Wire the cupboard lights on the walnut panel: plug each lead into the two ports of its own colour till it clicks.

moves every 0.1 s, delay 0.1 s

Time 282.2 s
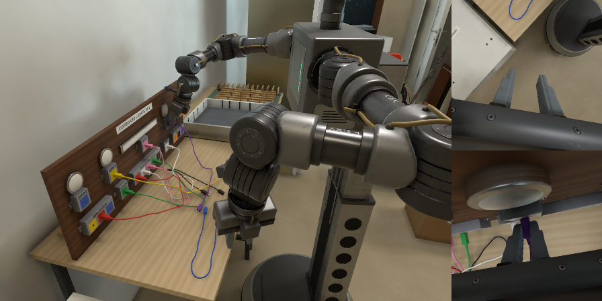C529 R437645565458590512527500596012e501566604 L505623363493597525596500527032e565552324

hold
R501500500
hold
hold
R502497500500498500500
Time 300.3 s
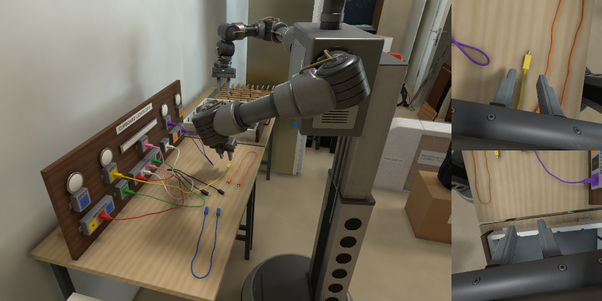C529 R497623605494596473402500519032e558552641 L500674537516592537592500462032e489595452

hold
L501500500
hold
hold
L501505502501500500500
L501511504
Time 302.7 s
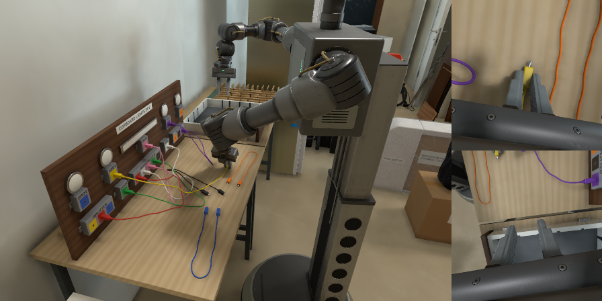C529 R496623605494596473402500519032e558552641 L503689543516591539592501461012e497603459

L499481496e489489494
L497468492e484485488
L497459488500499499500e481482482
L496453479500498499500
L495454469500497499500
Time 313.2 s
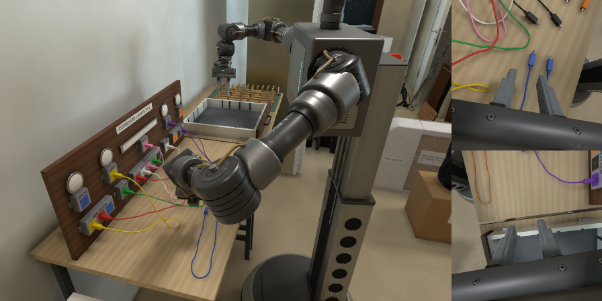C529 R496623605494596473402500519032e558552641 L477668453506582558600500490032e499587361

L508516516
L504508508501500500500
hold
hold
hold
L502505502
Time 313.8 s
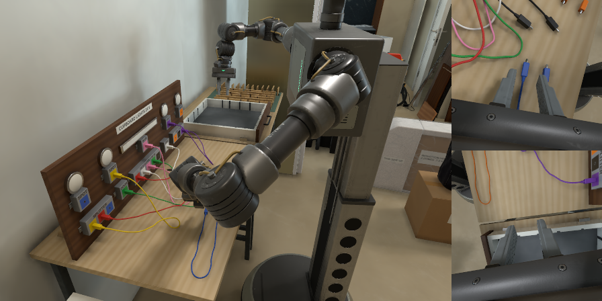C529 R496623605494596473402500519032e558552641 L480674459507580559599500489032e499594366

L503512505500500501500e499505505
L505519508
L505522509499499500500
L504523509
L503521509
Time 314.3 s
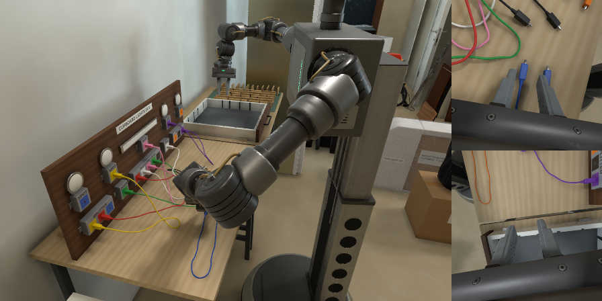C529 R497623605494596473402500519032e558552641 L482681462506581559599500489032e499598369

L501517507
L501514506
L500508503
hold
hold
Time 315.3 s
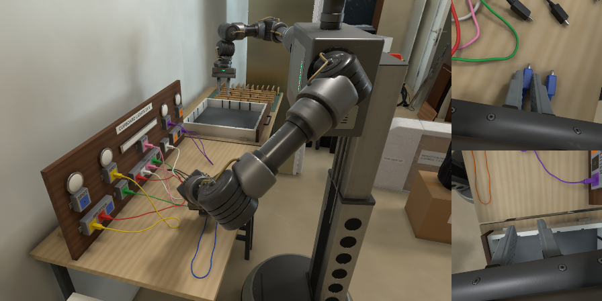C529 R497623605494596473402500519032e558552641 L483689465506581559599501489012e500603374

hold
L499493499
L499483497
L499470493
L499461489
L494456482500499499500e498471479
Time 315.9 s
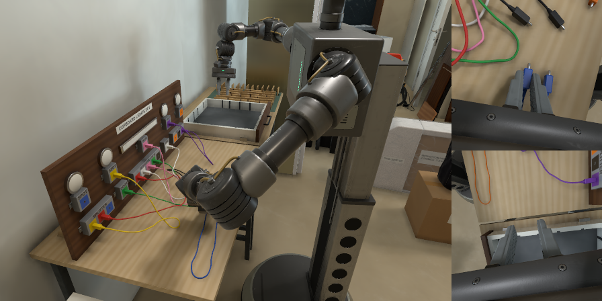C529 R496623605494596473402500519032e558552641 L482682464505581559599501490012e499600371

L489456474499498499500e500466475
L482460462499496500500e506466471
L478466454499494500500e512468469
L474470449499493500500
L472472450499492500500
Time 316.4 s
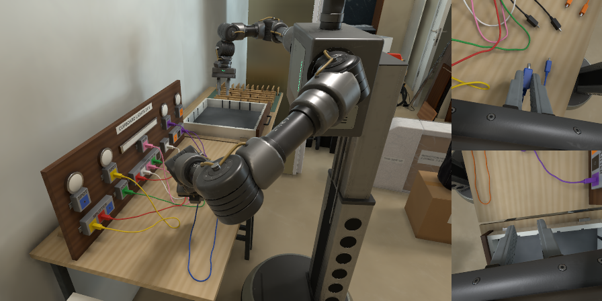C529 R496624605495596473402500519032e558552641 L475662449502582558600501495012e501584357

L464478456499489500500
L456485466500486500500
L450494479501483500500
L447501488502480500500
L445506493503479501500
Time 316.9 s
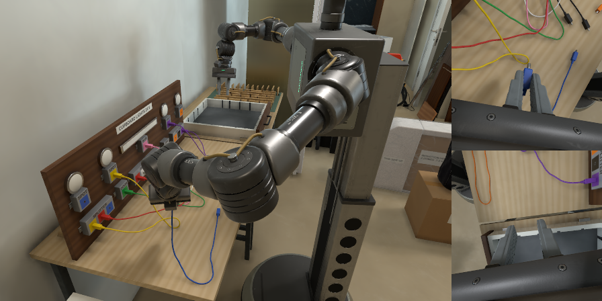C529 R497623605494596473402500519032e558552641 L455652429490582557599500517012e505575350

L447510493502479501500e488509515
L452518491501479501500e489512516
L457524491500477501500e490516517
L465521496500473501500
L471513503499468501500
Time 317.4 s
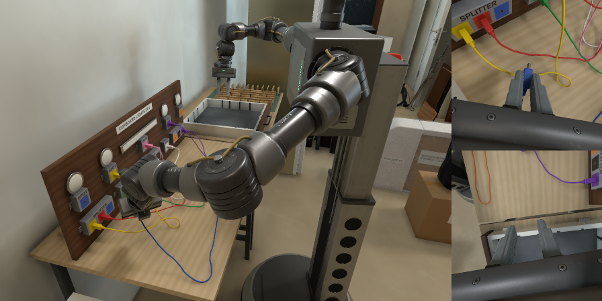C529 R497623605494596473402500519032e558552641 L429659425469580552586500552012e499581358

L474508507499465501500
L475506510500466501500
L476508515500469500500
L477510521500473500500
L481512530500481500500e481513540
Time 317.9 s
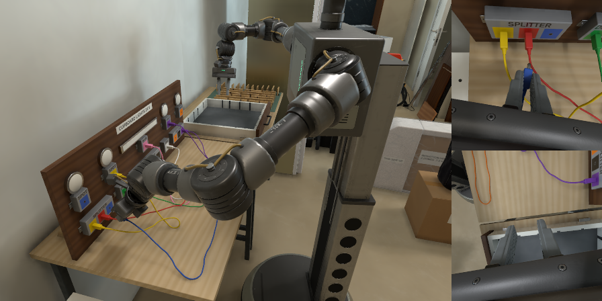C529 R497623605494596473402500519032e558552641 L415664429446580527545500589012e495590368

L487513534500489500500e483510538
L492510531
L495507522
L498503512
hold
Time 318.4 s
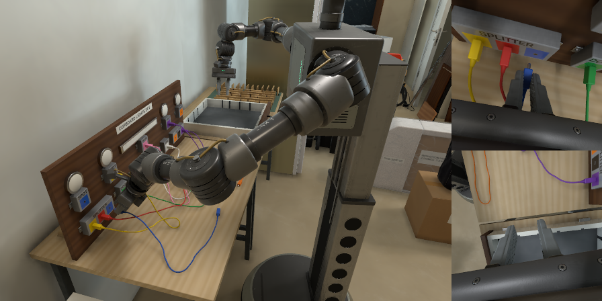C529 R496624606494596473402500519032e558552641 L409669443442580516527500596012e489595385

L500500500
hold
hold
hold
L498500501
L495501502
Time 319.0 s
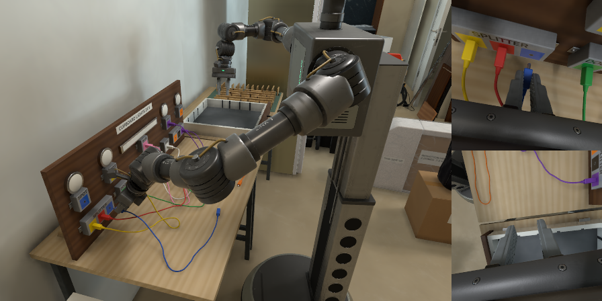C529 R496623605494596473402500519032e558552641 L408669444442580517527500596012e488595386

L491500503
L489500503
L489499503
L489499503
L486499503
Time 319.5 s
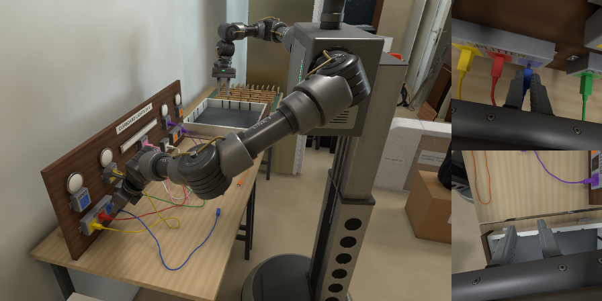C529 R497623605494596473402500519032e558552641 L405670445443580517528500596012e487595390

L483499504
R497502501 L485500504
hold
R498501501
hold
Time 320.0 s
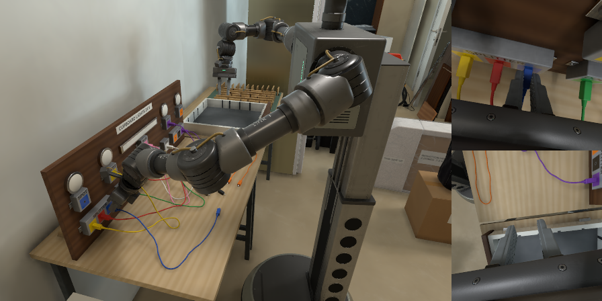C529 R497623605494596473402499519032e558552641 L403669446444581516528500596012e485594393

hold
L494500502
L497500501
R497501500 L500500500500500502500
L501500500
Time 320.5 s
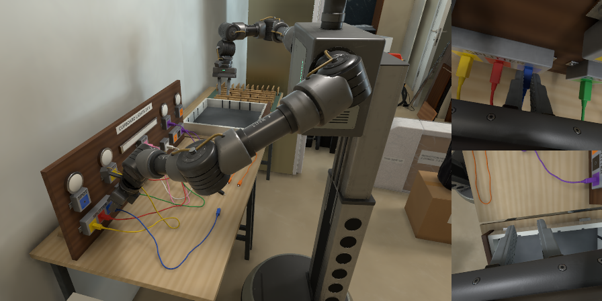C529 R497623605494596473402500519032e558552641 L403669446443581516527500596012e486595392

L501500500
R500500500 L501500500500500501500
hold
hold
hold
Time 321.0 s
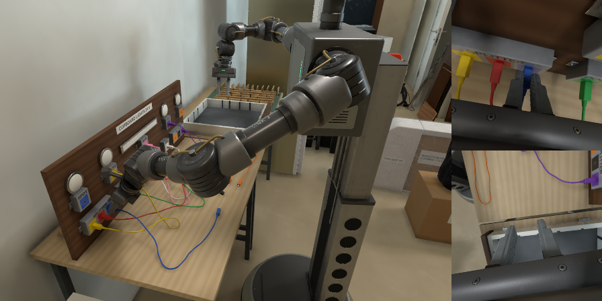C529 R496623605494596473402500519032e558552641 L403669446442580516527500596012e486595391

L502500500500500500520
hold
hold
hold
hold
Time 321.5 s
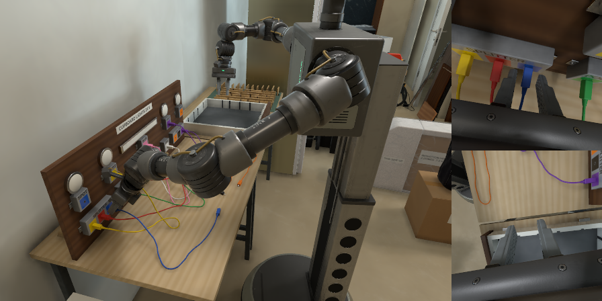C529 R496623605494596473402500519032e558552641 L403669446442580516527500596032e486595391

hold
L503498499500501500500
L510494496500502500500
L519488491499505499500
L529483487499510498500e509487466
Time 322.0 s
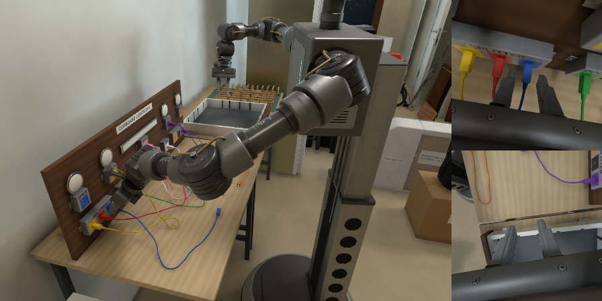C529 R496624605495596473402500519032e558552641 L406668445443580517529500596032e487595389

L535481484499517497500e512481459
L536482483499524496500
L534483484498530496500
L532484485498533496500
L532486487497533496500
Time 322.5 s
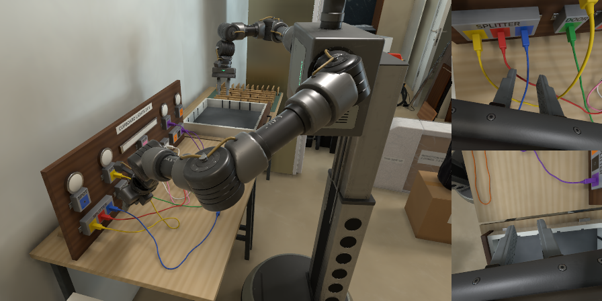C529 R497623605494596473402500519032e558552641 L423659437456583534563501578032e493587370

L533488489497533497500
L539490494497531497500
L545494501497529497500
L550499509497526498500e503490492
L552501513497524499500
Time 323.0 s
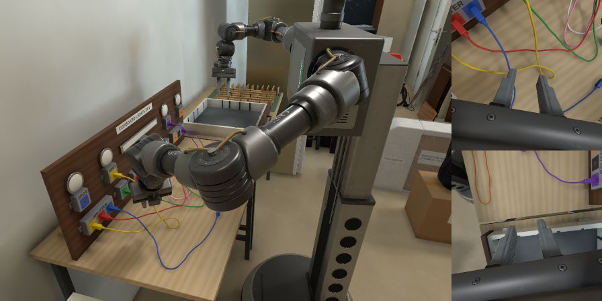C529 R496623605494596473402500519032e558552641 L442654433482587546594501535032e496578360

L554503516497523499500
L554503516496522499500
L553507518497521499500
L550511520498519499500
L545519522498514499500
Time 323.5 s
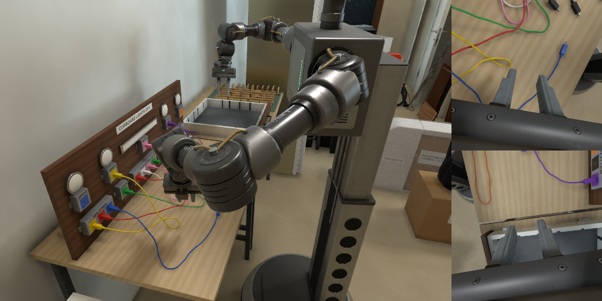C529 R497623605494596473402500519032e558552641 L470656441501590544600501497032e497578358

L537525525499510500500
L530529526500506500500
L527531526e496523519
L522527522500502500500e497520517
L516521516
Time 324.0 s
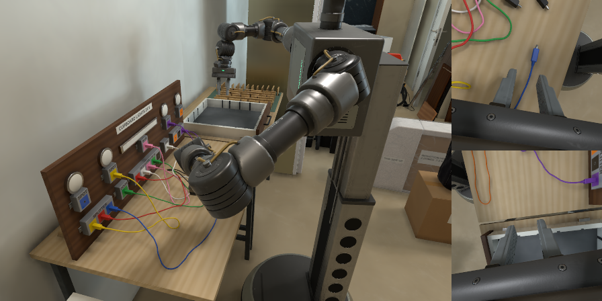C529 R496623605494596473402500519032e558552641 L487670453507591542599501483032e496588366

L510512510
L504505504
hold
hold
hold
L501505502499500499500
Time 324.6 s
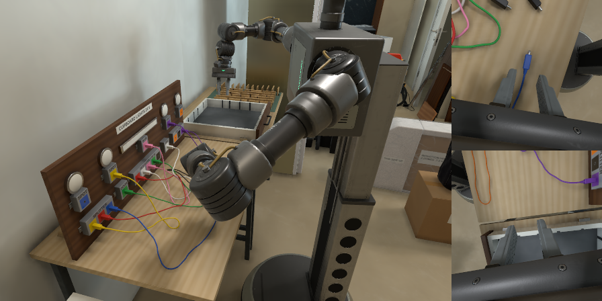C529 R496623605494596473402500519032e558552641 L491674457507591542598501482032e496593370

L501512505
L502519509498500499500
L502522510498500500500
L502522510
L501521508
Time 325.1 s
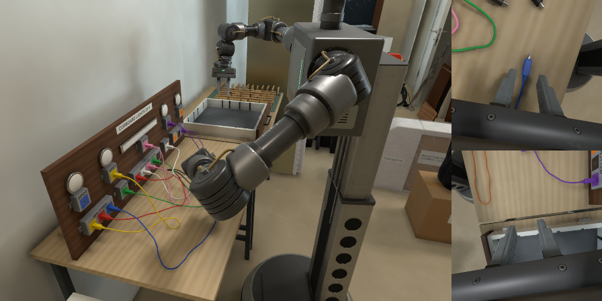C529 R496623605494596473402500519032e558552641 L491682460508591540598499482032e495597375

L501517507
L502514506
L501508503
hold
hold
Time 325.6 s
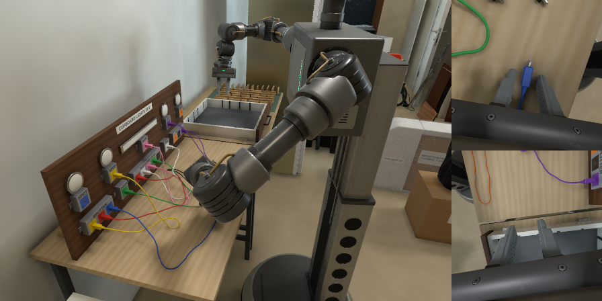C529 R496623605494596473402500519032e558552641 L492689463508592539598499482032e496603379

L500499500500500500468
hold
hold
hold
hold
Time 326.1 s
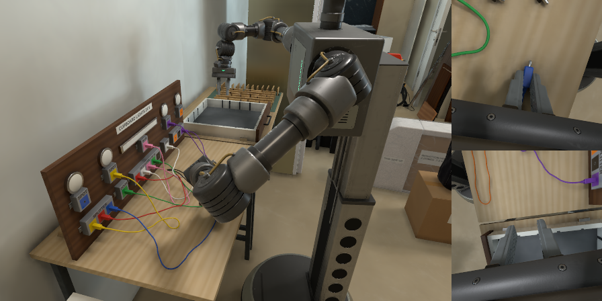C529 R496623605494596473402500519032e558552641 L492689463508592539598499482012e496603379

hold
L500491498
L499481496
L498469493
L497460490500499500500
L492453483500498500500e493467480
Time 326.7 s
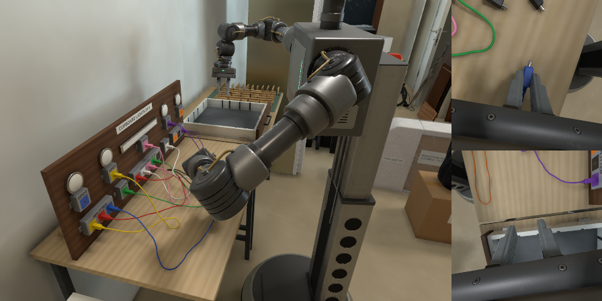C529 R496623605494596473402500519032e558552641 L491680461507592539598500483012e495599376

L486451475500497500500e496462475
L478454466500495499500e503462470
L473457460501493499500e511464466
L470459457501492500500e515465466
L468459456501492500500
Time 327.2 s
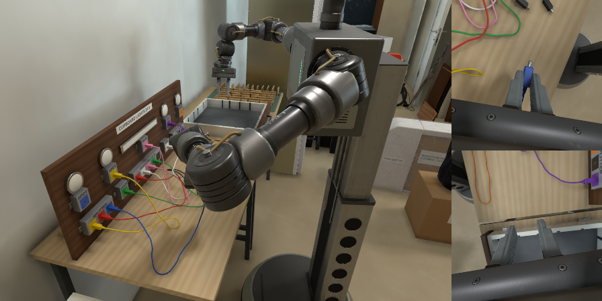C529 R496623605494596473402500519032e558552641 L481656446504591541600499491012e495581363

L467461457501492500500
L463463459501490500500
L457469464500487500500
L451476470500485500500
L446482476500483500500
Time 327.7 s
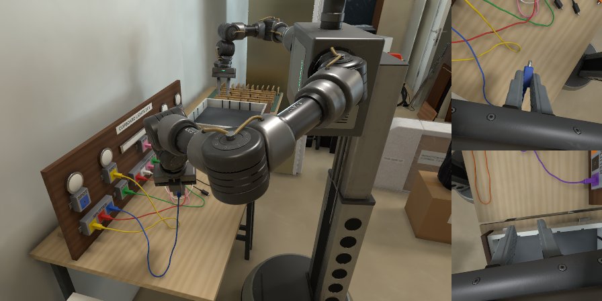C529 R497623605494596473402500519032e558552641 L461638426496591542599499510012e502567350

L444486480500482500500
L443491482500481500500e484491514
L444495485499480501500
L446503491499478501500
L448511498499476501500
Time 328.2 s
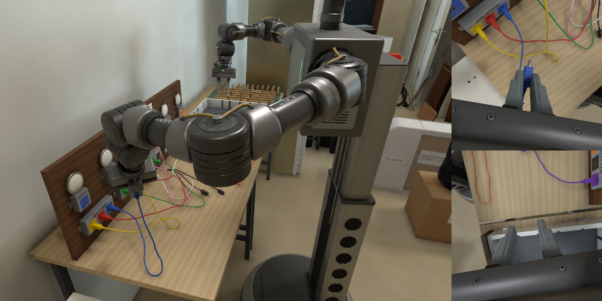C529 R496623605494596473402500519032e558552641 L432633417483591539591499542012e496562356

L454516503500472501500
L460517505500469501500
L469516506499468500500
L475514507499469500500
L477512507499471501500
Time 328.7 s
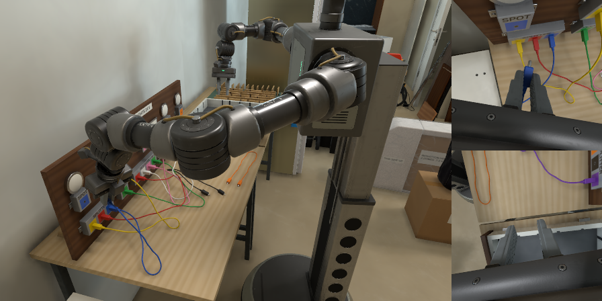C529 R496623605494596473402500519032e558552641 L412640419467591525559499581012e487567368

L479512507500476501500
L483510506500483500500
L487508504500488500500
L493504502
L498501500500498501500
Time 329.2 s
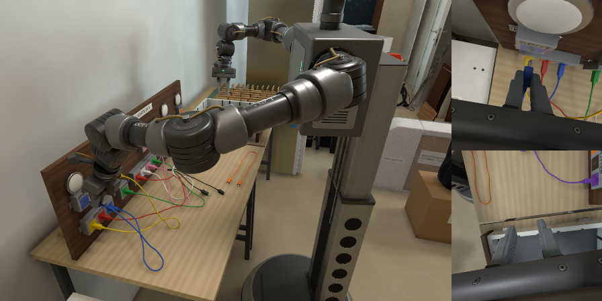C529 R496623605494596473402500519032e558552641 L403645421460591513528499596012e482572380

hold
L501500500
hold
hold
hold
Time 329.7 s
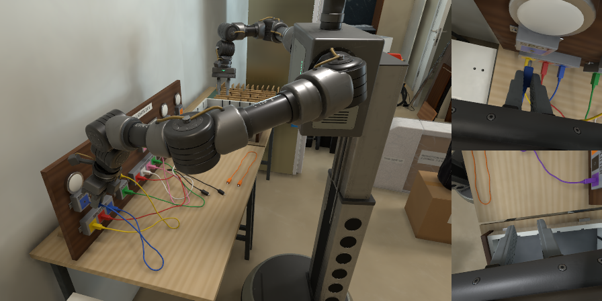C529 R496623605494596473402500519032e558552641 L403645422459590512528499596012e482572380

L500500500
L500500500
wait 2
L497500501499499500500
L494500501
L491499502
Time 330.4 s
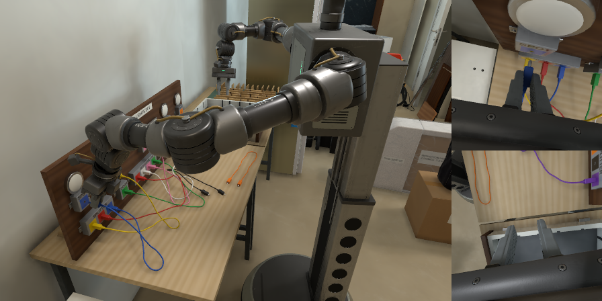C529 R496623605494596473402500519032e558552641 L402645422459590512528500596012e481572381

L490499502
L489499503
L489499503
L486499503
L485500504
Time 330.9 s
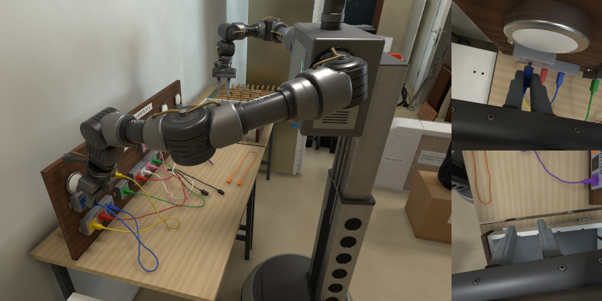C529 R497623605494596473402499519032e558552641 L398645423460591511527500596012e479571387

L486500503
R498501501 L488500503
hold
hold
hold
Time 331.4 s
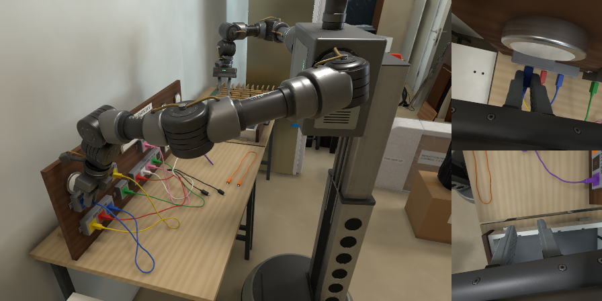C529 R498623605494596473402499519032e558552641 L397645423462592511527500596012e477570392

hold
hold
L492500502
L496500501
L499501500e503498488
L500501500e503499491
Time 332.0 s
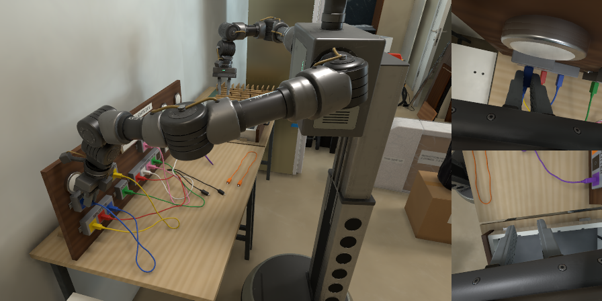C529 R497623605494596473402499519032e558552641 L397645423461591511527500596012e478571390

L501500500
L500500501
hold
R500500500
hold
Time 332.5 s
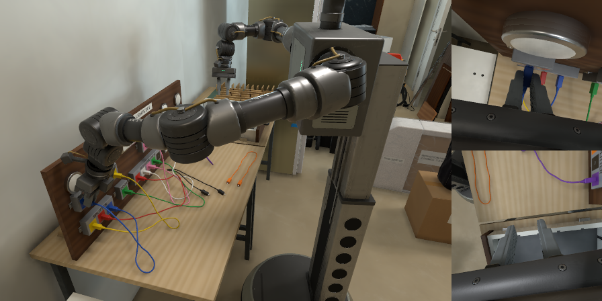C529 R497623605494596473402500519032e558552641 L397645423459591511527500596012e479570387

R499501496500498500500 L501500500500500500520
R499502489500496500500 L501500500
R498504477500492500500 L504498499500501500500
R497506464501487500500e475497494 L509493498500504500500
R495508453501483500500e464493488 L516487494500508500500
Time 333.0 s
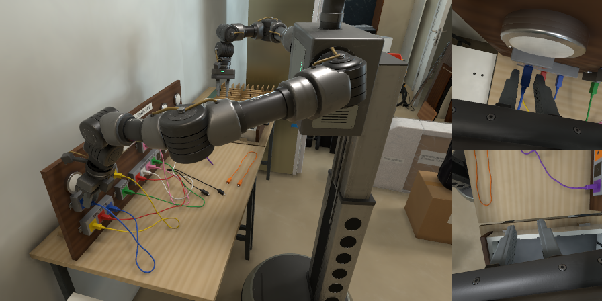C529 R496624601496596473401500513032e555552641 L398645423459591511528501596030e479570387

R493509445501481500500e456492485 L525480492500514499500
R493510442501480500500e450494478 L533478488500520499500
R494511442501479500500 L537479487500525499500
R494511441501478500500 L539481486500529499500
R494512441501479501500 L539484486500531499500
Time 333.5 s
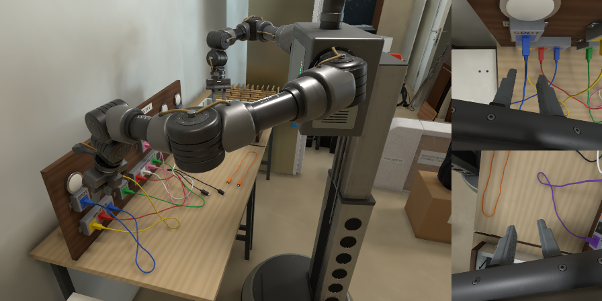C529 R492629574505597475402500480032e532549632 L411635419464591521553501585032e486565370

R493511442501479501500 L539486483500530499500
R494511441501479501500 L543487478499528498500
R494510442501479501500e452503450 L547490470499522498500
R494510442501479501500e455494444 L550492462498516498500
R493511442501479501500e458493440 L552493457498511498500
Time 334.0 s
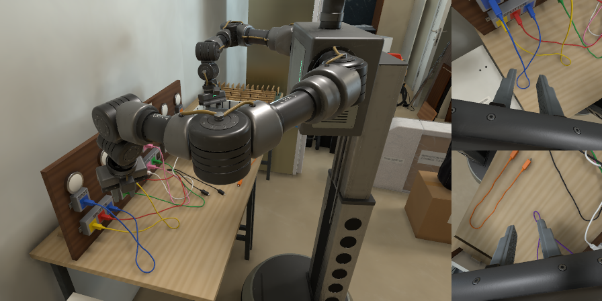C529 R488635544513597481417500445032e504552610 L432629408479592534586501551032e498560353

R493512442501480501500e464499437 L553494454498508498500
R492517446501482501500e471508439 L553496453498507498500
R490524452501484502500e478514444 L552496454498507498500e549491472
R488530461501487502500e484518449 L552496454497507498500
R487534468501490503500 L552495454497507499500
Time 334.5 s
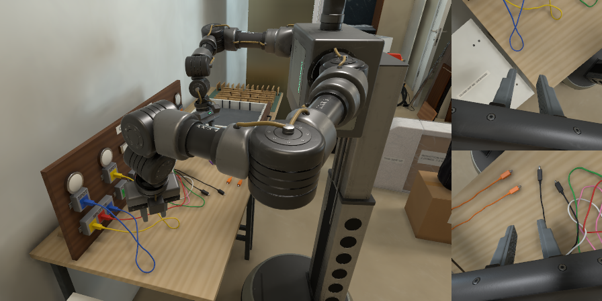C529 R483644516517598488440501420032e486554579 L457626384487593533593500537032e521557335

R487537474501492503500 L553496455497507499500
R486538476501493503500 L554495457498506498500
R486537477501494503500 L556497461498503498500
R486537478501494503500 L560498466498500499500
R488533480500495503500 L563499471498497499500
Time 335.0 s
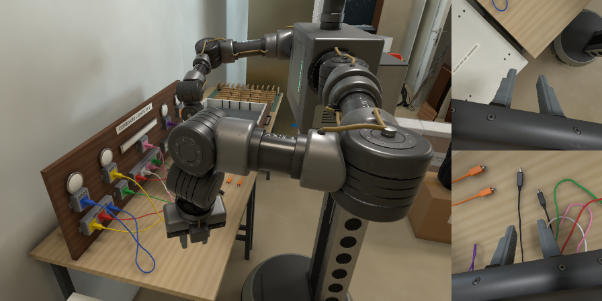C529 R476662501514599493453501412032e482565558 L484624361491595530596500527032e548553325

R491525485500496502500 L565499476498495499500e568486500
R494515492500498502500 L566500478498494499500e568474506
L566499478498494499500e566464512
R499501501 L562499479498495499500e559465516
L557499481499495499500
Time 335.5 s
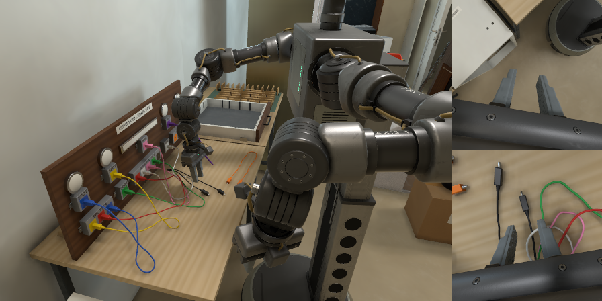C529 R472673494512599494459500409032e483573547 L517624347490596526594500535032e583543325

L546500484499496499500
L532500488499497499500
L518500493
L507500497500499500500
L501500500
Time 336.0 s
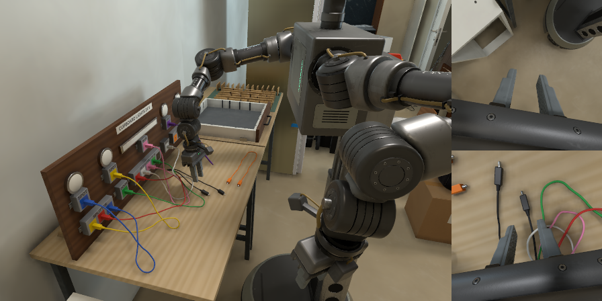C529 R472673495511599494458500409032e483573547 L538623339489597523591500541032e602534332

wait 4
L500500500
hold
hold
R503505499501498500495
R505511497501497500500
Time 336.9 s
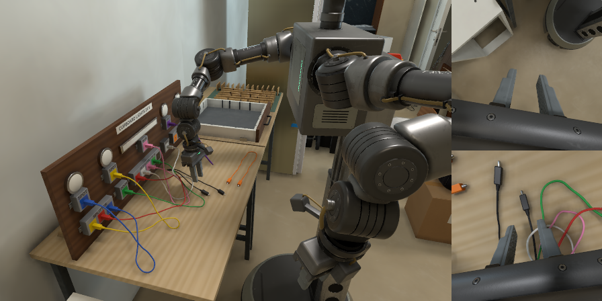C529 R471673495511599494458500409032e483573547 L538623339489597523591500541032e602534332

R508518495501496500500 L500500499
R509522495500496500500
R510522495
R509521497500499501500
R507517498 L501499501
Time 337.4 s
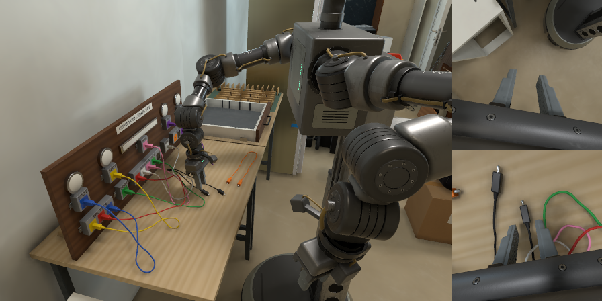C529 R475682493512599496464501407027e485579543 L538623339489597523591500541032e602534332

R506514498
R504508499
hold
hold
R500500500500500500473
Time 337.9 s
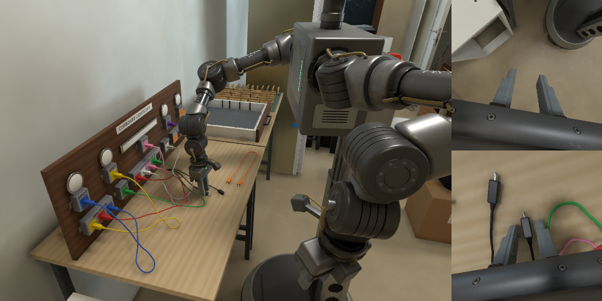C529 R478688492511599496464500407027e486583541 L538623339489597523591500541032e603534333

hold
hold
hold
hold
hold
R499491501500500499500
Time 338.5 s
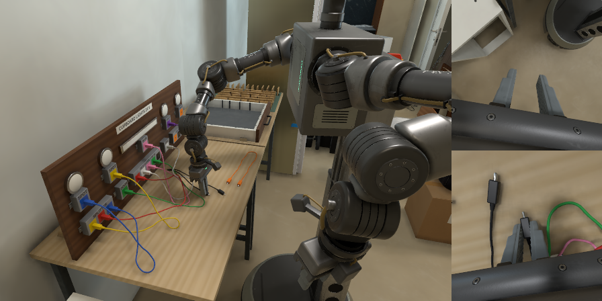C529 R478688492511599496464500407012e486583541 L538623339489597523591500541032e603534333

R498481502499501498500
R497468503499503497500
R497460504499506497500
R496456508498511496500
R496457512497518495500
